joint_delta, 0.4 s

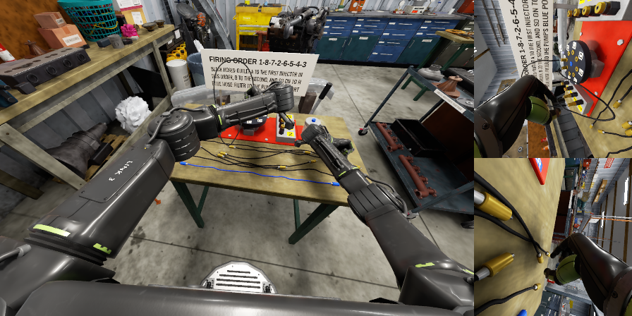R joints 52 23 -45 54 -13 -102 36, 559 -431 40, -50 -58 -64, 74 -67 3, 14, tips 15 26 125, 15 68 126, 6 43 74, -10 41 66, -22 39 60. L joints 86 -9 -85 52 22 -90 26, 660 7 213, 25 73 -64, -96 29 -4, 5, tips 15 -32 124, 16 -61 125, 6 -44 74, -10 -40 66, -22 -39 59. Torso joints 455. Base. Head 3 49. Camera 103 2 570, 65 4 -76, 6 -100 0

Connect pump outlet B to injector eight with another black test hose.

R516474503428495515524501t500500500i500500500m500500500r500500500l500500500 L500500500500500500500501t500500500i499500500m500500500r500500500l500500500 B500500500 E499500
